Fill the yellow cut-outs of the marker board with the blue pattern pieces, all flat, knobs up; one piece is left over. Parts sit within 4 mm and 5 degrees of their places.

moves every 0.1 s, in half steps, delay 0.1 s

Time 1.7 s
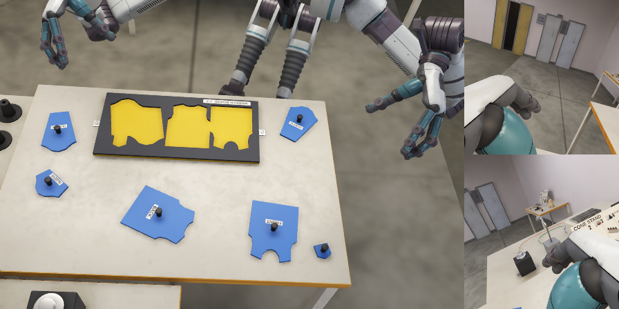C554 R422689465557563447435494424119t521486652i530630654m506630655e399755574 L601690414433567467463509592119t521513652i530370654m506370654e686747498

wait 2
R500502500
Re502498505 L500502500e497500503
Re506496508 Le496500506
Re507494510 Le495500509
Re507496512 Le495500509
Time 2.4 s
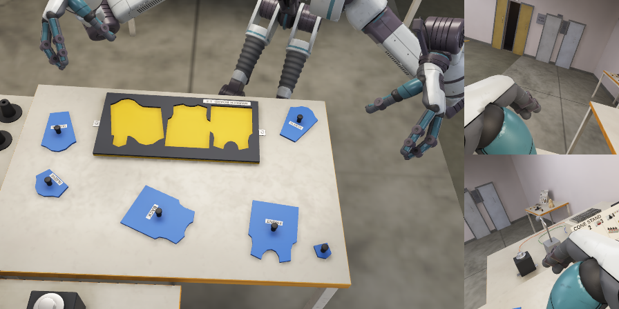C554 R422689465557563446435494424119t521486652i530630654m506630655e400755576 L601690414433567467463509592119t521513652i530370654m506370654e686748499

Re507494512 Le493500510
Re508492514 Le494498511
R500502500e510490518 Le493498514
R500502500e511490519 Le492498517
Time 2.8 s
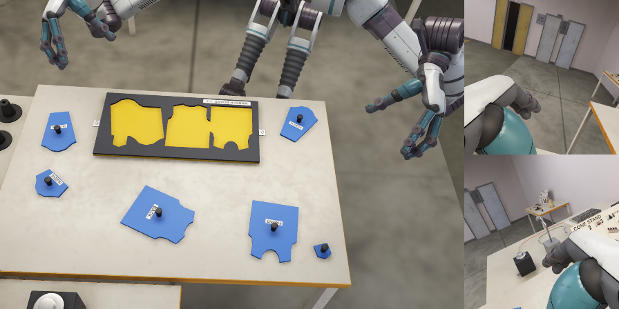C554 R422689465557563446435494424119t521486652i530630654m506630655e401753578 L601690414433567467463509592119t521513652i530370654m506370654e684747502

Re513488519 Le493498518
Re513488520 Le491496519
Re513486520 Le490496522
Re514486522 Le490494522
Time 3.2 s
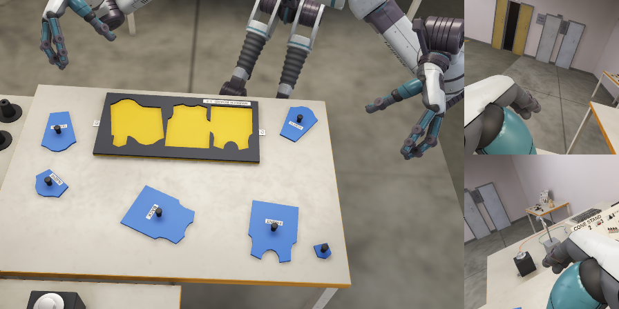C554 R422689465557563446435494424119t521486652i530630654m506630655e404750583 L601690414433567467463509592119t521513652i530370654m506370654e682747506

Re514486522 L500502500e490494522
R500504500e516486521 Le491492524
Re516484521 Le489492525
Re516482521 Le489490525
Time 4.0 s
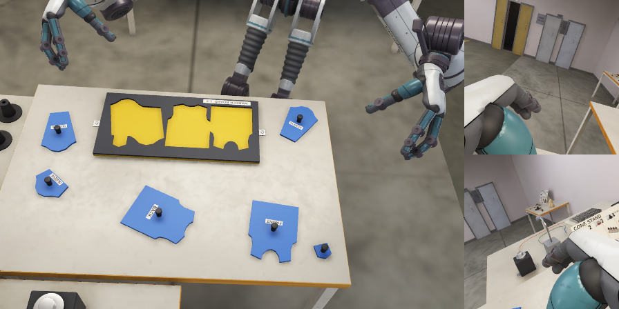C554 R422689465557563446435494424119t521486652i530630654m506630655e411743592 L601691414433567467463509592119t521513652i530370654m506370654e678743516

Re518478521 Le488486527
Re520476520 Le488486527
Re520476520 Le489484529
Re520476520 Le487482530
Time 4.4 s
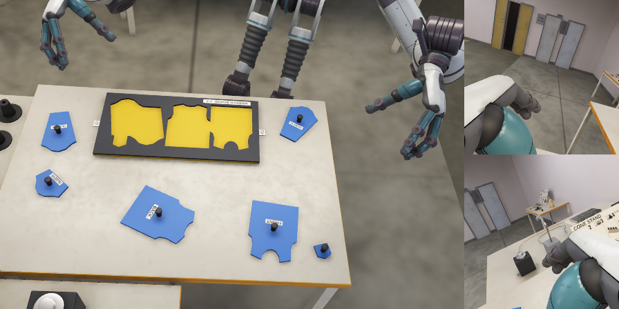C554 R422689465557563446435494424119t521486652i530630654m506630655e415739596 L601691414433567467463509592119t521513652i530370654m506370654e676740522

R499500498e520474522 Le487482530
Re520472522 L500500500e487480530
Re522472521 Le487478530
Re522470521 Le485478531
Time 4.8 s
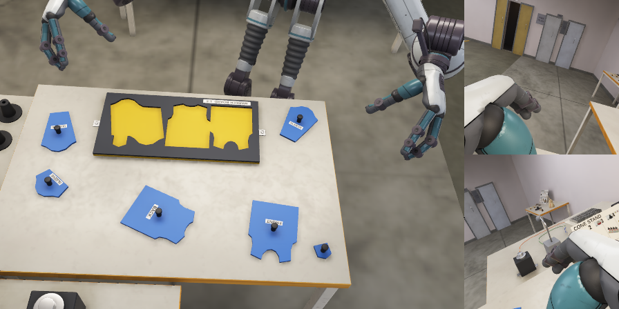C554 R422689465557563446435494424119t521486652i530630654m506630655e419733601 L601691414433567467463509593119t521513652i530370654m506370654e673736529

R501500502e521472519 Le487478530
Re518476516 L500500500e488482523
R500500500e514480511 Le492486517
R499498498e510484507 L500498500e494488511
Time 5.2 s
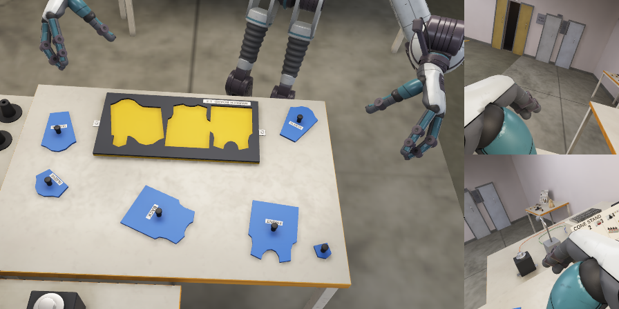C554 R422689465557563446435494424119t521486652i530630654m506630655e423728604 L601691414433567467463509593119t521513652i530370654m506370654e670733534

R500496500e506486504 L500496500e495490509
Re503490503 Le496492506
hold
hold
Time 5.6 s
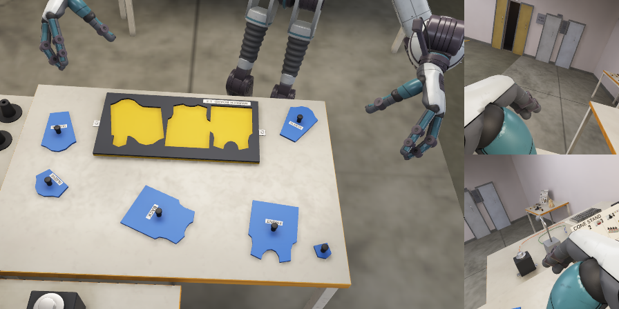C554 R422689465557563447435494424119t521486652i530630654m506630655e424726605 L601691414433567467463509593119t521513652i530370654m506370654e670731536

hold
hold
hold
hold
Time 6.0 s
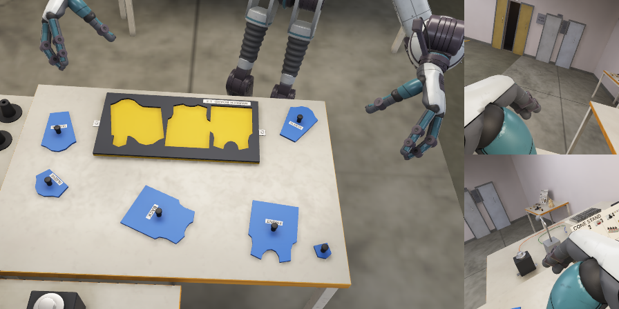C554 R422689465557563447435494424119t521486652i530630654m506630655e424726605 L601691414434567467463509592119t521513652i530370654m506370654e670731536

Rm500499500
Ri498500500m500485501
Ri495500500m500447484
Ri493500499m502430455
Ri494500499m503447446
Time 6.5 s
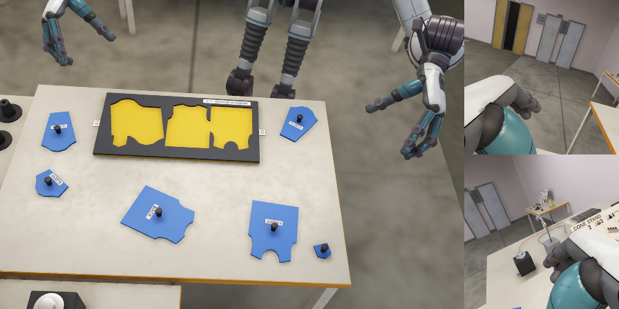C554 R422689465557563447435494424096t521486652i525629653m506576637e424726605 L601691414433567467463509592119t521513652i530370654m506370654e670731536

Rm502478461
Rm501495483
Rm500498492
Rm500500494
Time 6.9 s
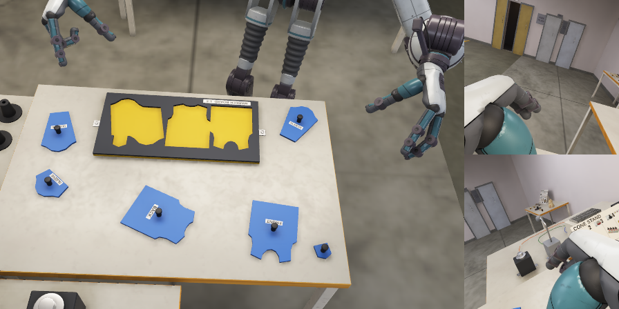C554 R422689465557563446435494424085t521486652i522629653m508554597e424726605 L601691414433567467463509592119t521513652i530370654m506370654e670731536

hold
R503500497t500502501i500491502
R514506492501500502500t500506501i500487502
R531514482503502503500t500509501i500486501
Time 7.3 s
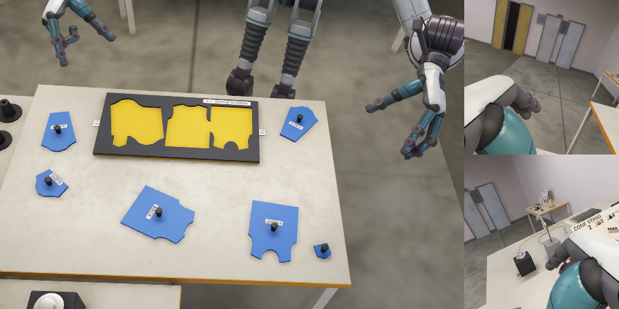C554 R423690464556563447435494424080t521488652i522621654m508555593e424727605 L601690414434567467463509592119t521513652i530370654m506370654e670731535

R554526468503504503500t500511501i500488500
R572538455506504504500t500511501i500489500
R584546448506504504500i500490500
R590544445504504505500t500504498i500489500
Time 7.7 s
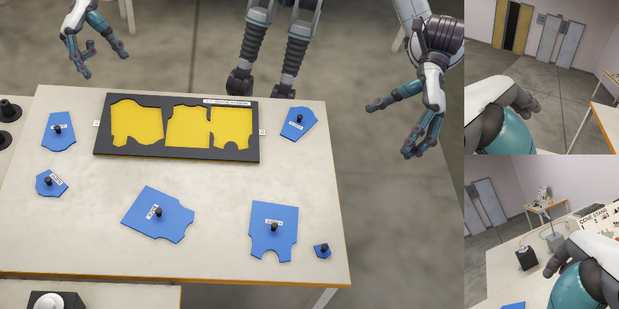C554 R436697456553566448433495426058t522501654i522606654m508555593e430731598 L601690414434567467463509592119t521513652i530370654m506370654e670731535

R591546445504504505500t500506499i500489500
R590546445506504504500t500509499i500489500
R590548445506504504500t499510500i500489500
R590548447506504504500t500511500i501489500
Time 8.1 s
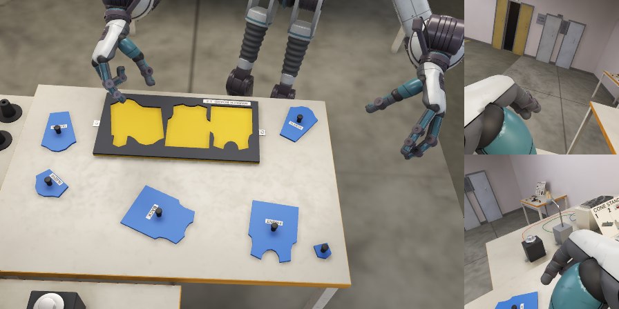C554 R455707445550570449431496427043t521510653i522592654m508555593e442736587 L601690414434567467463509592119t521513652i530370654m506370654e670731535

R590548447504504505500t500511500i500496500
R590546445504504505500t500511500i500496500
R590548445506504504500t500511500i500497500
R588548446507506506500t500510500
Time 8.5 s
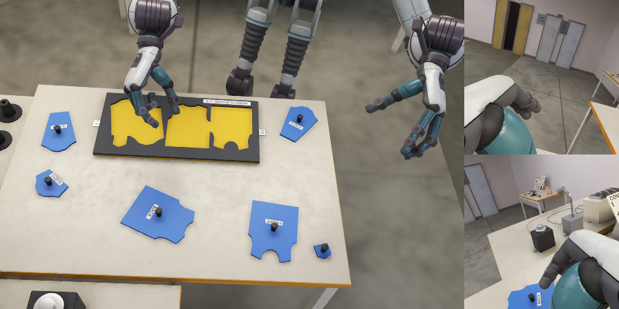C554 R474717433547573451430497429026t521524653i522586655m508554593e455740577 L601690414434567467463509592119t521513652i530370654m506370654e670731535

R590548445506506504500t501503499i501495499e552500455
R590546445504504505500t500499500i500501500e525486456
R588544446504504505500t500500501i500501500e501474452
R589550448506504504500t500503501e487464447
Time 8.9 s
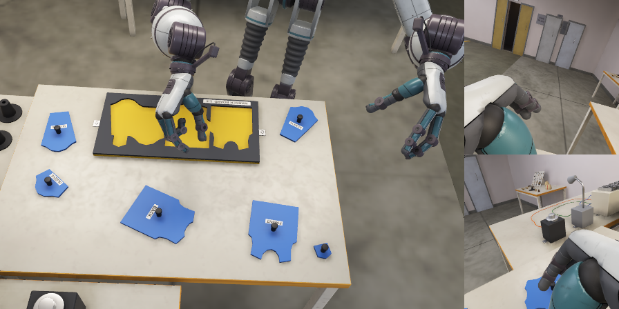C554 R493727422543577452427498431022t521527653i523584654m508555593e462738567 L601690414434567467463509592119t521513652i530370654m506370654e670731536

R588546446506504504500t500505500e482454438
R585546445506504504500t501513497i502488497m500500498e507462436
R588550446505504502500t500501500i500501501m500500499e546482440
R590546445505504502500t500502500i499500500m500500501e572492444 L502500499
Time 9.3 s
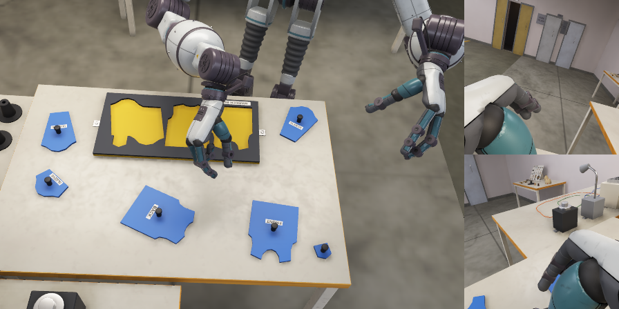C554 R511738411539580455425499433010t522536652i524579653m508555591e464731554 L600691414434567467463509592119t521513652i530370654m506370654e670731536

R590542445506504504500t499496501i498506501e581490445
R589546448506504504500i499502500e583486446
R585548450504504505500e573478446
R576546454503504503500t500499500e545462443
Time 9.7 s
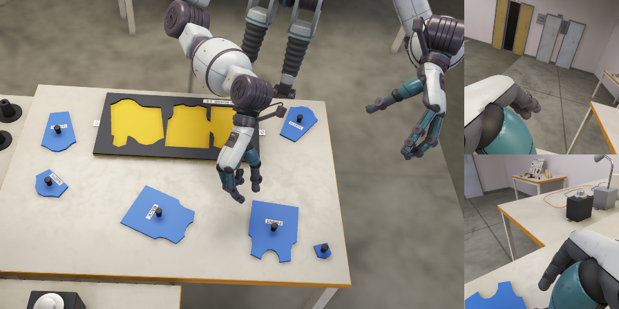C554 R530748400536583457424499435016t521533653i523584654m508555593e480727542 L601690414434567467463509592119t521513652i530370654m506370654e670731536

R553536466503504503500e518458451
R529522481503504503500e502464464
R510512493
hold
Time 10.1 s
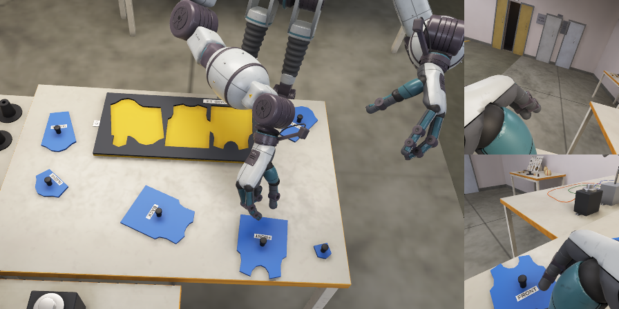C554 R538754395533585458422499437017t521532653i523584654m508555593e483720534 L601691414434567467463509592119t521513652i530370654m506370654e670731536

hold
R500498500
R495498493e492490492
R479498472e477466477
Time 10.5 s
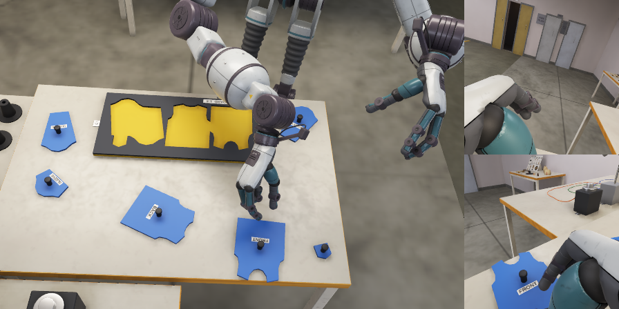C554 R538753394533584458422499437017t521532653i523584654m508555593e482720534 L601690414433567467463509592119t521513652i530370654m506370654e670731536

R462496453499498498500e477454467
R452496445e488458468
R461502447e494458467
R489514455e505456463 L500500500
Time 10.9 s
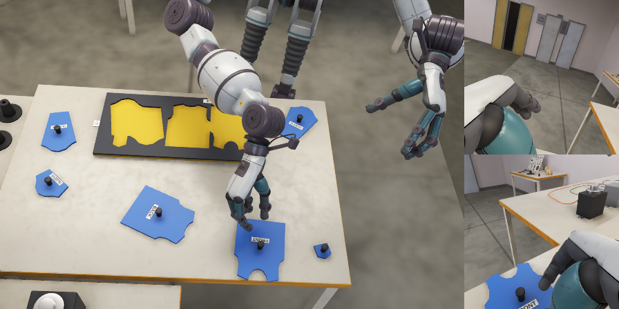C554 R530753384534584458423500436017t521532653i523584654m508555593e479711527 L601691414434567467463509592119t521513652i530370654m506370654e669731536

R512526462t500502500i500499500e519458463
R523532468t500501500i500501500e529462467
R519528474t500504500i500497500m500500498e527466473
R512518484t500501500i500499500m500499500e519474479
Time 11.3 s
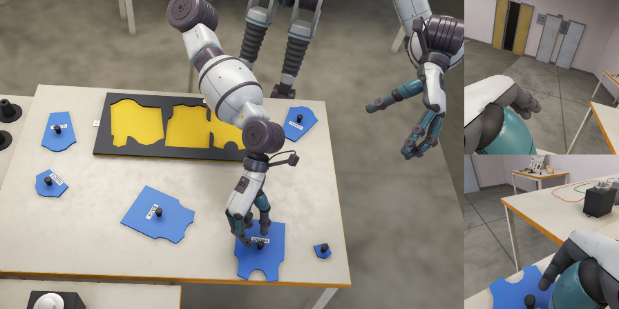C554 R534759377534584458423500436015t522534653i523584654m508555593e484702520 L601690414434567467463509592119t521513652i530370654m506370654e670731536

R503510492t500504500i501496500e508484488
R501502497t500506500i501494500m500500501
Rt500509500i501491500
Rt500501500i499500500
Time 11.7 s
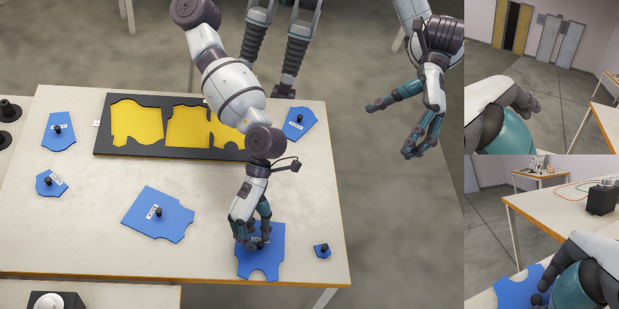C554 R534761376534584458423500436005t522540653i524577655m508554593e485700519 L601690414434567467463509592119t521513652i530370654m506370654e669731536

Rt500503499i500497499m500500498
Rt500505498i500495498m500499496
Rt500507498i501493498
Rm500500496
Ri501495499m500500496
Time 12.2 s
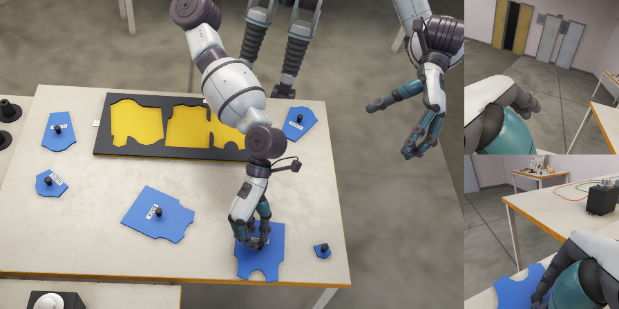C554 R534761376534584458423500436001t522542652i524574654m508554589e485700519 L601690414433567467463509592119t521513652i530370654m506370654e669731536

Rm500500496
Ri501496499
Rt500502500i500498500m501500500
R502498499t500499500i499500500m500500502e495490493
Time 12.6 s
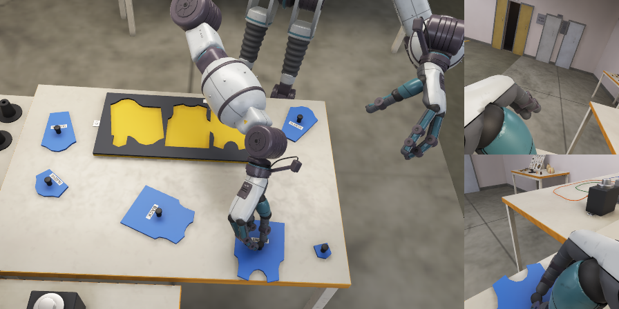C554 R534761376534584458423500436001t522543652i524574654m508554585e485700519 L601690414433567467463509592119t521513652i530370654m506370654e669731536

R504500498i500501500e496484491
R504504494t500499500e502484490
R504504494t500499500i500501500e506490493
Ri499502500
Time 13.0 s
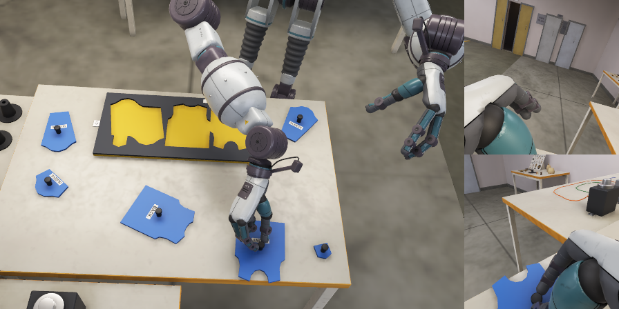C554 R535761375534584458423500436003t521541652i524575654m509554587e486698517 L601690414434567467463509592119t521513652i530370654m506370654e669731536

Rt500499500
R500500500t500498501i499502501m500501506
Rt500502501i500498501
Rt500503501
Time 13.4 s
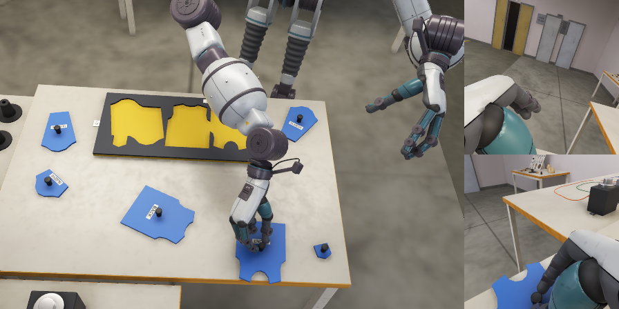C554 R535761375534584458423500436006t521540653i523578655m509554592e486697517 L601690414433567467463509592119t521513652i530370654m506370654e670731536

Rt500505500i501494500m500500501
Rt500501500i500498500
Rt501504498i501495498m500500499
Rt501506498i501493498m500499496
Rt501507498i501494498
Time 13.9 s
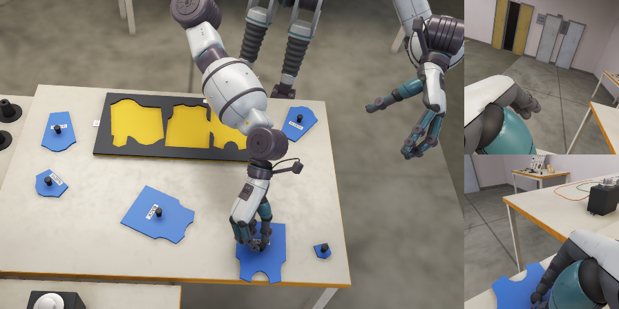C554 R535761375534584458423500436003t521542653i524574655m509555592e486697517 L601690414433567467463509592119t521513652i530370654m506370654e670731536

Ri501494498m500500496
Rt501507498m500500496
Ri501494498m500500496
Ri501494499
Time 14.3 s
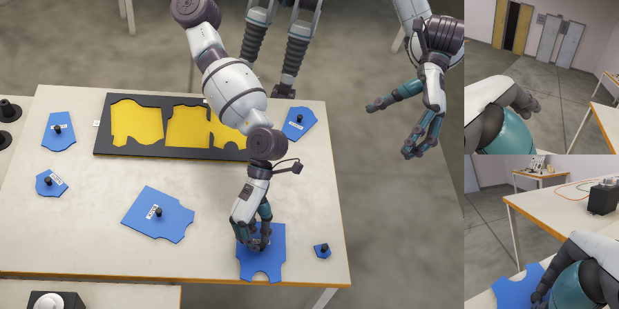C554 R535761375534584458423500436002t521542653i524574655m509554587e486697517 L601690414433567467463509592119t521513652i530370654m506370654e670731536

Rt500503499i500497499m500501500
R502498499t500499500i500499500m500500502e496488495
R504498498i500500499e499482492
R504498494t500499500i500501500e504482489
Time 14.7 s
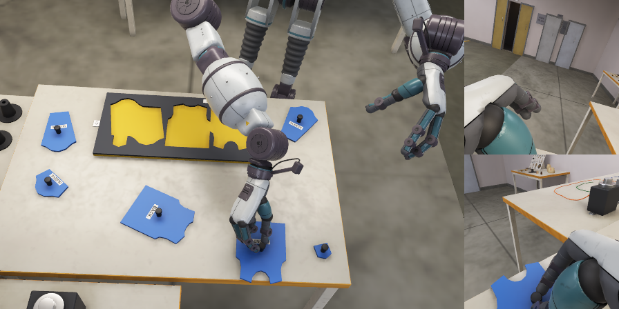C554 R535761375534584458423500436003t521541653i524575655m509554587e485696516 L601690414433567467463509592119t521513652i530370654m506370654e669731536

R507500495t500499500m500500501e508488492
R503502497t501498500i500502500
Rt500495500i499505500
Rt500501500i500499500m500500505
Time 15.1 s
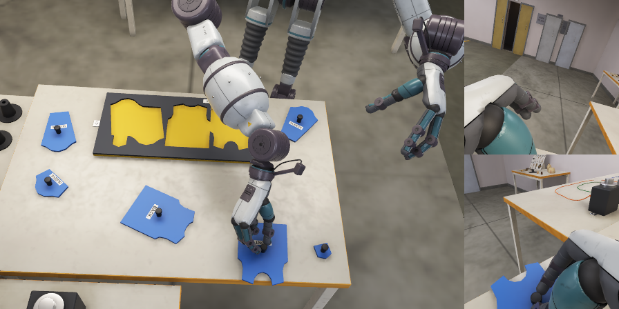C554 R536761374534584458423500436005t521539653i524576655m509554588e486694515 L601690414433567467463509592119t521513652i530370654m506370654e669731536

Rt500505500i500496500
Rt500505500
Rt500502500i501495500
Rt500502499i500498499
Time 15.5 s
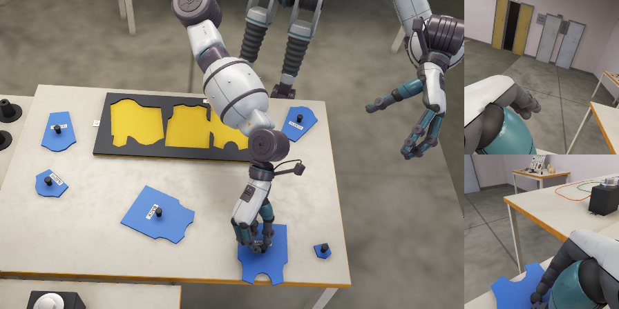C554 R536761374534584458423500436003t521541653i524575655m509554593e486694515 L601690414433567467463509592119t521513652i530370654m506370654e669731536

Rt501505498i501495498m500500498
Rt501508498i501493498m500499496
hold
Rm500500496
Rm500500496
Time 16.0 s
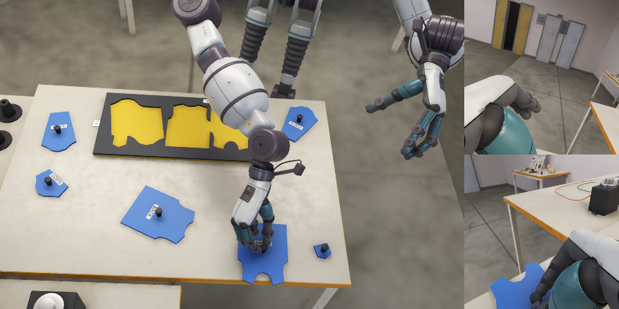C554 R536761374534584458423500436001t522542653i524573655m509553589e486694515 L601690414433567467463509592119t521513652i530370654m506370654e669731536

Rm500500496
Rm500500496
R500488500e489490496
R499474503m500500496e479476492
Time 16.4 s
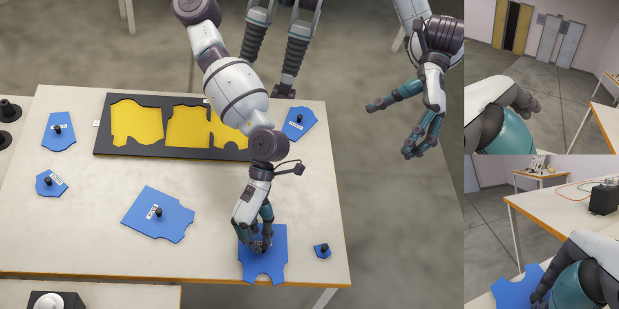C554 R536761374534584458423500436001t522542653i524573655m509554584e486693515 L601690414433567467463509592119t521513652i530370654m506370654e670731536

R495458518t501508498i501492498m500500496e454474499
R489448540e431484511
R482458569m500501498e407500528
R474472590502500499500e396512541
